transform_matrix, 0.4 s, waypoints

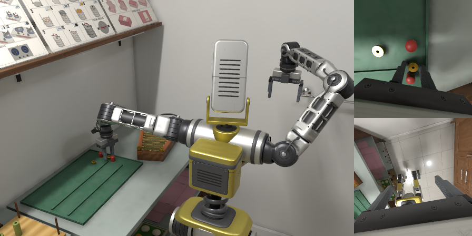R 376 -148 434, 0 0 -100, 0 -100 0, 110. L 170 688 27, 0 0 -100, 97 -26 0, 35. Base. Camera -1030 -328 960, 81 41 -42, 44 -90 -1
right matrix: 1.000 0.000 0.000 0.376 0.000 -1.000 0.001 -0.148 0.000 -0.001 -1.000 0.434; gripper: 0.110
left matrix: 0.260 0.966 -0.001 0.170 0.966 -0.260 -0.001 0.688 -0.001 -0.001 -1.000 0.027; gripper: 0.035
base: 0.000 0.000 0.000

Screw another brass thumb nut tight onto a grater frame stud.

left matrix: 0.259 0.966 -0.001 0.170 0.966 -0.259 -0.001 0.688 -0.001 -0.001 -1.000 0.033; gripper: 0.000
